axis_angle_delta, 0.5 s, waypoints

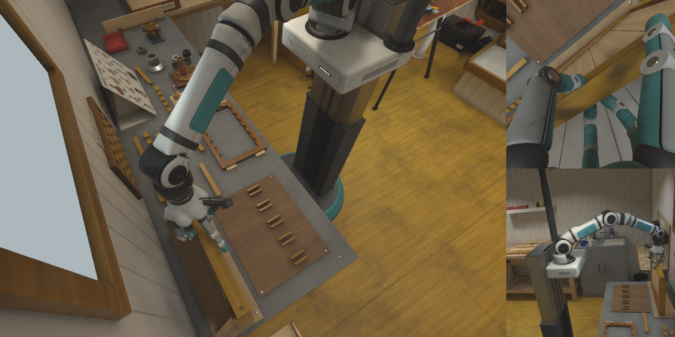R 702 318 336, -1 10 -100, 100 0 -1, 30, tips 0 -25 146, 96 -31 142, 13 18 145, -13 18 145, -89 -30 145. Base. Camera 688 615 993, -25 -48 -84, -86 51 -3

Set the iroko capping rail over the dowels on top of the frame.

position: 0.1 0.0 -0.5; rotation: 0.98 -0.17 -0.07 0.6; gripper: 1.5; thumb: 0.0 3.1 -2.0; index: 0.0 0.0 0.0; middle: 0.7 -2.5 -1.0; ring: -0.5 -2.6 -1.1; little: 0.0 0.1 -0.1
base: 0.0 0.0 0.0
